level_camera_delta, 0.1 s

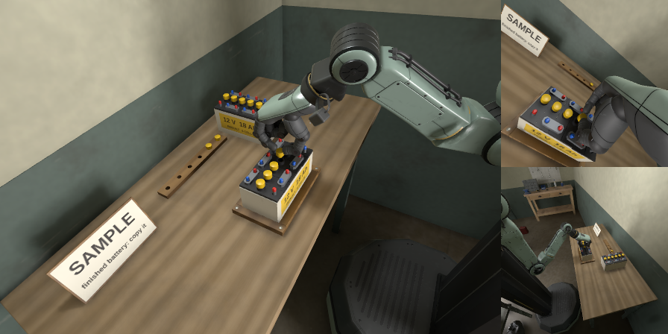R 28 416 470, 0 100 0, -84 0 54, 4, tips 22 38 129, 24 69 131, 8 53 80, -13 50 71. Base. Camera 539, -6 70 71, 100 9 0

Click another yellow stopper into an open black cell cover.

R500502500500500500496t500503499i500497498m500500500r500500500 B500500500
